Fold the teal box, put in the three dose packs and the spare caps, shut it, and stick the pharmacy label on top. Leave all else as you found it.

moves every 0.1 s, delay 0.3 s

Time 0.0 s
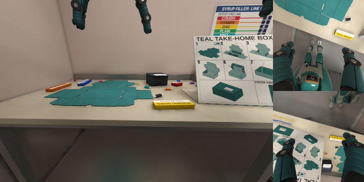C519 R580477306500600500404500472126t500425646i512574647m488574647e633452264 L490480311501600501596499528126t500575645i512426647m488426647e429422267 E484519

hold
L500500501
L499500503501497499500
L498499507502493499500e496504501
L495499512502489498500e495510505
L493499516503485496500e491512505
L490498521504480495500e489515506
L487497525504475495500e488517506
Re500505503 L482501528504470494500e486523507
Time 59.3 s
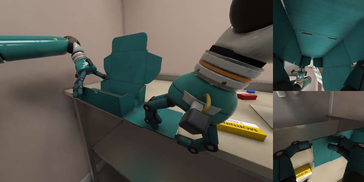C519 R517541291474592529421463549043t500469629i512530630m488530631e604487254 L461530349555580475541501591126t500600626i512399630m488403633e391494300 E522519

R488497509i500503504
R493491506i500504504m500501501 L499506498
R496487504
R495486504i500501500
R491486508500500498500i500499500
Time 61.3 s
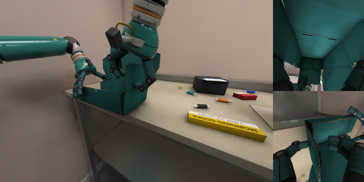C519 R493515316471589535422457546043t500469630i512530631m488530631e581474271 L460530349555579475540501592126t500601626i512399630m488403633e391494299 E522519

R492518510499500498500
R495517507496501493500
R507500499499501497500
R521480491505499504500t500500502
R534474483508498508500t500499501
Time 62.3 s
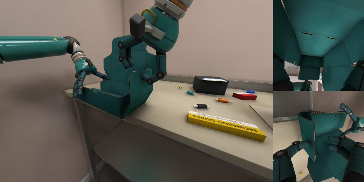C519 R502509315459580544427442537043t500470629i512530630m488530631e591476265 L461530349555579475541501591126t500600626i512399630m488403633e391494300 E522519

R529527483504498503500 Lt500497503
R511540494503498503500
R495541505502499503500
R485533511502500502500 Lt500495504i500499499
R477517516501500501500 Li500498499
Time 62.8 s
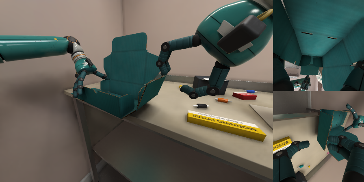C519 R522515303452572551431433529044t500469629i512530630m488530631e616482242 L461530349555579474541501591126t500601626i512400630m488403633e391494300 E522519

R473505518
R474496518
R477494516 Lt500497503i500502501
R478493515 Li500503502
R479494514 Li500502501
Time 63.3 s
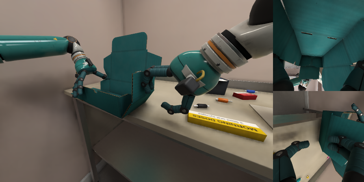C519 R512526310450569552434431528044t500469629i512530630m488530631e609494246 L461530349555579475541501591126t500600626i512398629m488403633e391494300 E522519

R480497514 Lt500495504i500499500
R480499514499501498500 Li500498499
R483502513495502493500i500501501
R486505511492503488500e470478525 Lt500496504i500502502
R491509507489504485500 Lt500497503
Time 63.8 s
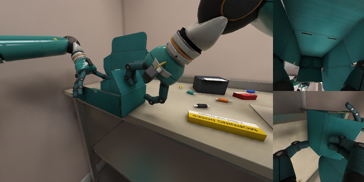C519 R500523318450569552433431528043t500469629i512529630m488530631e598494257 L461530349555579475541501591126t500601626i512399629m488403633e391494300 E522519

R496512504487505483500i500503503
R498513503486505481500i500503503 Li500502501
R499513503486505481500i500503502 Lt500496504
R500512502486505481500
R501510502486505481500i500500501 Lt500495504i500499500
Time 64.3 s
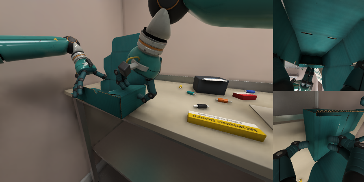C519 R496526322469585542423452541044t500469629i512529630m488530631e583484269 L461530349555579474541501591126t500601626i512398629m488403633e391494300 E522519

R500509502486505482500
R500508501487504483500i500498500
R500505501492502489500i500497500 Lt500496503i500503502
R500502501 Lt500497503
Ri500497500
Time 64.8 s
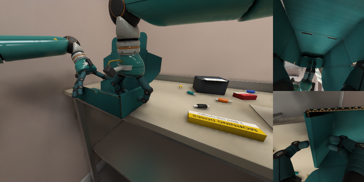C519 R496533322507598516417497556045t500469629i512533632m488530631e560476276 L461530349555579475541501591126t500600627i512397628m488403633e391494300 E522519

Ri500497499
Li500499500
Rt500505500i500501500m500495500 Lt500495504
R501503500t500506500
R501505499501500501500m500495500 Li500503502
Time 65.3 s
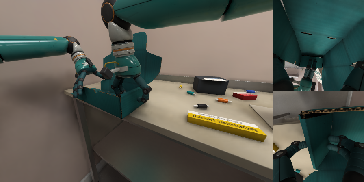C519 R497533322514598511418505557045t500469629i512531632m488530631e553475276 L461530349555579475541501591126t500601626i512400630m488403633e391494300 E522519

R502508499t500503500m500500499 Lt500496503
R502509499t500502500i500501500m500501500
R502509499
R502508499t500498500i500499500m500498500
R502506499t500500499i500497499m500496499
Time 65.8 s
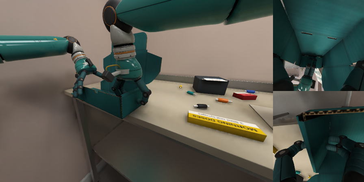C519 R497536321513598512418504557037t500475630i512532632m488527630e554476276 L461530349555579475541501591126t500600626i512399630m488403633e391494300 E522519

R501504499
R501503500
Ri500498499m500497500
Rt500501500m500497500
Rt500502499i500498499 Lt500497503i500499500
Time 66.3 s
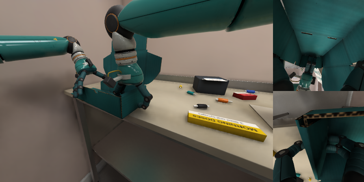C519 R498539321513598512418504557036t500475629i512530631m488526630e555478276 L461530349555579475541501591126t500600627i512400630m488403633e391494300 E522519

Rt500503499i500498499m500496499
Rt500503499i500497499m500496499 Li500501500
Rt500503500m500496499 Li500503502
R500500500t500503500i500497500m500495499
Rt500503499i500497500m500495499 Li500500501
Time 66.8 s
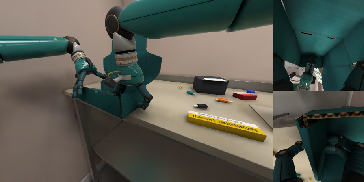C519 R498539321513598512418504557031t500478628i512528630m488524630e555478276 L461530349555579475541501591126t500601626i512397629m488403633e391494300 E522519

Rt500504498i500496499m500494498 Li500499500
Rt500504498i500496499m500494498 Li500501501
Rt500504499i500496499m500494498
Rt500504499i500496499m500494498
Rt500505499i500496499m500494498
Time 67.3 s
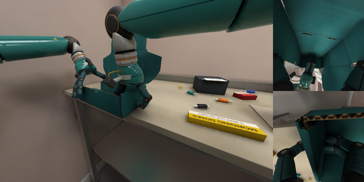C519 R498539321513598512418504557023t500482627i512524629m488520630e555478276 L461530349555579475541501591126t500601626i512397629m488403633e391494300 E522519

R500500500501500501500t500506498i500496499m500494498
R500499500502499502500t500506498i500496499m500494498 Li500501500
R501499500502499504500t500507498i500496500m500494499
R501499499502499504500t500507497i500496499m500493498
R501499499503499504500t500508497i500496500m500493498 Li500502502
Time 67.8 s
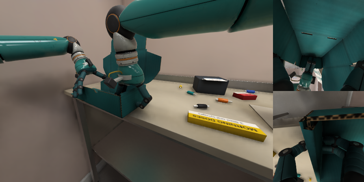C519 R498539321512598513418502557013t500486626i512517627m488515628e556478276 L461530349555579475541501591126t500601626i512399630m488403633e391494300 E522519

R501499500503499504500t500508497i500495499m500492497 Li500501501
R502500499503499504500i500495499e513499498
R502500499503500504500t500509495i500494498m500489495
R502499499502500504500t500509495i500493497m500488494
R503500499502499505500t500510495i500492497m500487494
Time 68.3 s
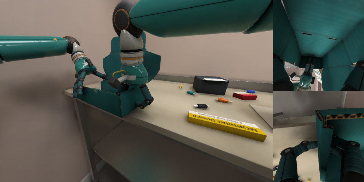C519 R499538320505598518417494555005t500490626i512513627m488512629e562480275 L461530349555579475540501591126t500601626i512400631m488403633e391494300 E522519

R503500498502499504500t500510494i500491496m500486493
hold
Rt500510494
hold
hold
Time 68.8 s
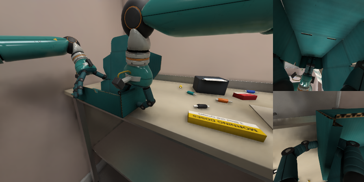C519 R500538319497597523417485553005t500491627i512514629m488513631e569480274 L461530349555579475541501591126t500600626i512400630m488403633e391494299 E522519

Rt500507496i500494497m500490495
Rt500502499i500498499m500497499
Rt500499500i500501500m500501500
Rt500497500i500502500m500502500
Rt500496500i500503500m500503500
Rt500492500i500505499m500505499
Rt500492501i500507500m500506499
Rt500493502i500507501m500505499
Ri500506501m500503498
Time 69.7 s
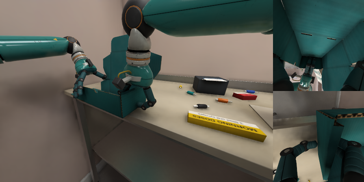C519 R500538319497597523417485553010t500489627i512517630m488516632e569480274 L461530349555579474541501591126t500600626i512400630m488403633e391494300 E522519

Ri500504501
R500501501499500499500i500500501m500499499
R498500502495502493500t500499500i500496500m500498499
R496496503493503489500i500494500m500497500
R497489501495502492500m500496500
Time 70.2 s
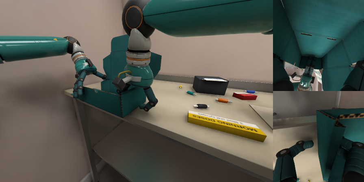C519 R500538319497597523417485554028t500480629i512526631m488524630e569480274 L461530349555579474541501591126t500600626i512400630m488403633e391494300 E522519

R499484500
R501482500499500499500i500497499
R501479500498500500500
R499471501496500502500i500497499
R500468501494500504500
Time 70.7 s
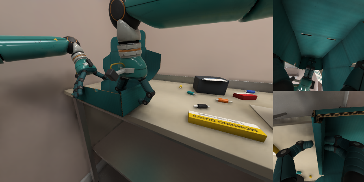C519 R499533320509598515417499556025t500479629i512521631m488521630e560476276 L461530349555579474541501591126t500600626i512400630m488403633e391494300 E522519

R501481500
hold
Ri500501500
hold
hold
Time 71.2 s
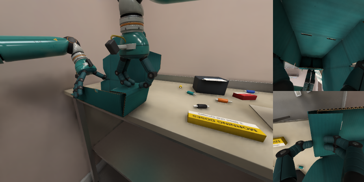C519 R499521320506599509417500556024t500478629i512519630m488520630e560470276 L461530349555579474541501591126t500600626i512400630m488403633e391494300 E522519

R502503499506499506500t500499500i500503500m500502500 L499506498
R504506498512498513500t500490500i500511500m500510500
R504508498514497516500t500488501 L499506497
R500507499514497516500t500492501i500510501e538519488 L499506497
R496508501514497516500t500498500i500507500 L498506497
R494509503513497514500t500498501i500502500m500500501 L498507497
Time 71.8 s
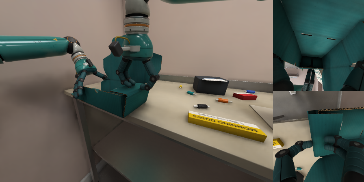C519 R500522319500599515417491555026t500478629i512521630m488521630e569473275 L461531349555579474541501591126t500600626i512400631m488403633e391494299 E522519

R491509505507498506500t500501501i500496499m500497499
R490509507501500497500t500502501i500494499m500496499
R492510506495502489500i500495500 Li500500501
R496511504490504485500t500502499
R499511503488504483500t500502498 Li500501501
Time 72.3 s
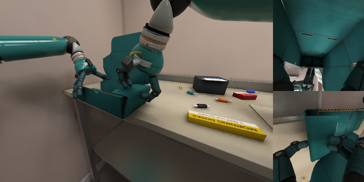C519 R498526320472588538422456544046t500467631i512531630m488529631e582483269 L461530348555580475541501591126t500601626i512400631m488403633e391494299 E522519

R500510502487504483500m500499500
R500509502487504483500t500503498i500497500m500497500
R500507502488504485500t500502499
R500504501493502490500t500501500
Rm500499501
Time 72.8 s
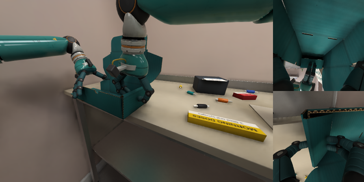C519 R496531322499597523417486554039t500470629i512527630m488526630e564477275 L461530348555580475541501591126t500601626i512399630m488403633e391494299 E522519

hold
hold
R500503500501500501500t500502500i500498500m500499500
R501506500t500507498i500494499m500495498
R502508499501500501500t500508498m500494498 Li500501500
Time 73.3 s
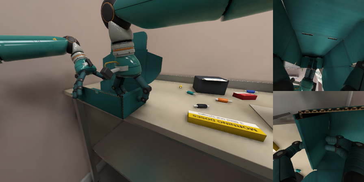C519 R497533322514598511418505557036t500471629i512524630m488523630e553475276 L461530348555580475541501591126t500601626i512400630m488403633e391494299 E522519

R502509499t500507498i500494498m500494498
R501509499t500506499i500494498m500495499
R501509499t500505499i500495499m500495499
R501507500t500504500i500496500 Li500499499
R501504501t500502501i500498501m500498500 Li500498499
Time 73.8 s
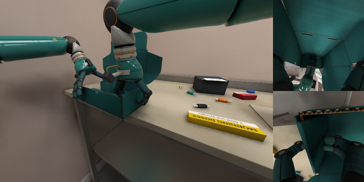C519 R498536321513598513418503557024t500477627i512519629m488518629e555477276 L461530348555580475541501591126t500601626i512401630m488403633e391494299 E522519

R500502501t500501502m500499501
Rt500500502
Ri500499501m500499501 Li500501501
Rm500499501 Li500502502
Rt500502500i500498501
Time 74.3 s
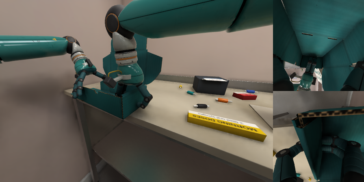C519 R498539321513598513418503557017t500480629i512515629m488514629e556478276 L461530348555579475541501591126t500601626i512399629m488403633e391494299 E522519

Rt500507497i500495498m500496499
Rt500512494i500491495m500492496
Rt500513494i500491495m500491496
R499500501t500513494i500491496m500491496
R499499501501500502500t500511496i500493498m500493498
R500499500502499504500t500511495m500492497
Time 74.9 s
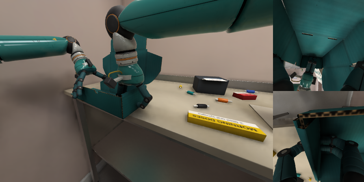C519 R498539321513598513418504557008t500484628i512509627m488509628e556479276 L461530348555580475541501591126t500601626i512399630m488403633e391494299 E522519

R500499500503499504500t500512494i500492496m500491496
R501499499503499504500t500513494i500490495m500490495
R502499499502499504500
R502500499502499504500i500489494m500489494e513499498
R503500499503499504500i500488493m500488493
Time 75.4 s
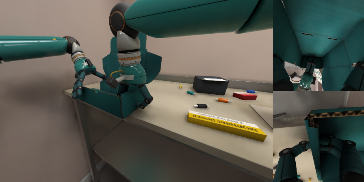C519 R499538320508598516417497556004t500486628i512508628m488508629e559479275 L461530348555579475541501591126t500601626i512399630m488403633e391494299 E522519

R503500498503499504500
R503500498503499504500
R504500499502500504500
R503500499501500503500
Rt500511494i500487491m500487491
